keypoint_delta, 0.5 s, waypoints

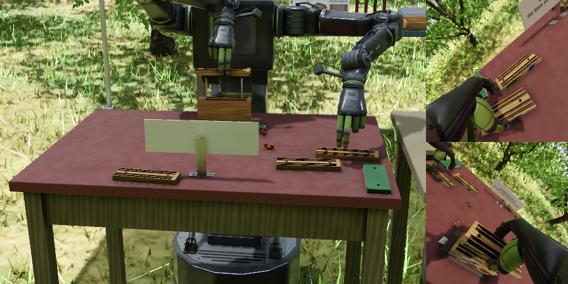R 33 425 1948, -3 100 0, -15 0 -99, 51, tips 15 12 124, 24 78 125, 6 78 126, -10 43 56, -22 42 51. L 353 558 1640, -3 100 1, 23 0 97, 69, tips 15 -4 124, 24 -89 125, 7 -89 125, -10 -40 66, -21 -39 60. Base. Camera 616, -1 32 95, 100 2 0

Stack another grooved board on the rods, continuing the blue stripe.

R501517500498499485503499515t501522497i499491499m500489497r500500500l501499501 L500500500501500505499500496t500500500i500500500m500500500l500500499 B500500500
